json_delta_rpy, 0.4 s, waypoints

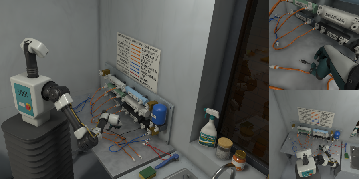R 394 -317 862, 3 43 -90, 100 -7 0, 6, tips 17 32 106, 18 62 108, 7 43 74, -10 40 66, -21 39 60. Base. Camera -928 -1170 1970, 80 41 -44, 47 -88 5

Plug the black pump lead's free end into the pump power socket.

{"arm": {"position": {"x": 3.8, "y": 30.0, "z": -36.6}, "rotation": {"roll": -0.3, "pitch": -0.3, "yaw": 3.6}, "thumb": {"thumb_x": -0.1, "thumb_y": -0.5, "thumb_z": 0.3}, "index": {"index_x": 0.0, "index_y": 0.4, "index_z": -0.3}, "middle": {"middle_x": 0.0, "middle_y": 0.1, "middle_z": 0.2}, "ring": {"ring_x": -0.1, "ring_y": -0.1, "ring_z": -0.1}, "little": {"little_x": 0.3, "little_y": 0.1, "little_z": 0.1}}, "base": {"forward": 0.0, "left": 0.1, "turn_left": 0.0}}
